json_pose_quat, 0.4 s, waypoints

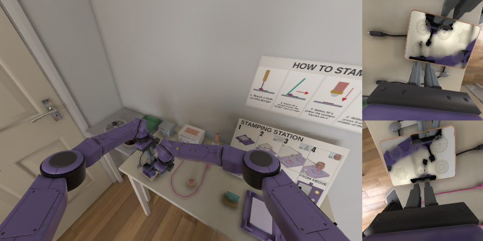R 526 89 818, 10 15 -98, 82 -58 0, 14. L 628 174 819, -10 -15 -98, -82 58 -1, 14. Base. Camera 136 0 1464, 78 -1 -62, -1 -100 0
{"right": {"position": [0.526, 0.089, 0.818], "rotation": [0.043, -0.885, -0.457, -0.081], "gripper": 0.014}, "left": {"position": [0.628, 0.174, 0.819], "rotation": [0.080, 0.458, -0.884, 0.045], "gripper": 0.014}, "base": [0.000, 0.000, 0.000]}

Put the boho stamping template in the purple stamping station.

{"right": {"position": [0.528, 0.091, 0.831], "rotation": [0.045, -0.884, -0.457, -0.086]}, "left": {"position": [0.626, 0.171, 0.830], "rotation": [0.086, 0.459, -0.883, 0.047]}}
